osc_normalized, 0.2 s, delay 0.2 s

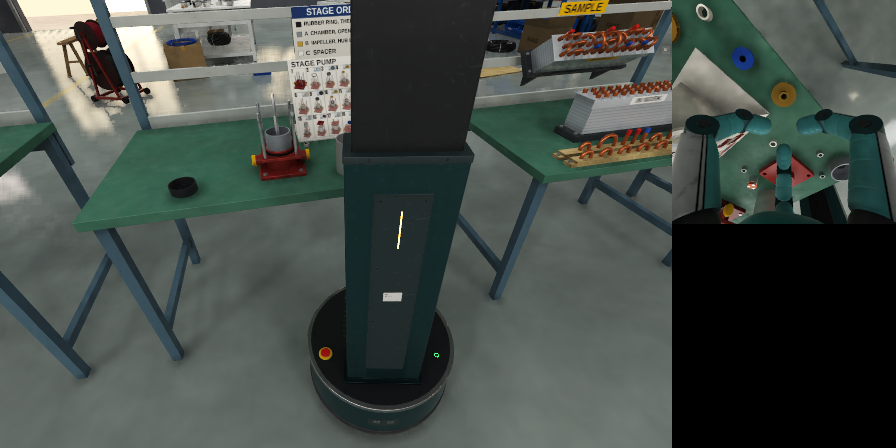R 623 -157 919, 0 0 -100, -86 -52 0, 32, tips 0 -25 136, 21 12 136, -21 12 136. Base. Camera -720 102 1328, 79 5 -62, 3 -100 -3

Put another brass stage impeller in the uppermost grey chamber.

[-0.001, 0.000, -0.124, 0.000, 0.000, 0.000, 0.56, 0.000, 0.000, 0.000, 0.000, 0.000, 0.000, 0.000, 0.000, 0.000, 0.000, 0.000, 0.000]
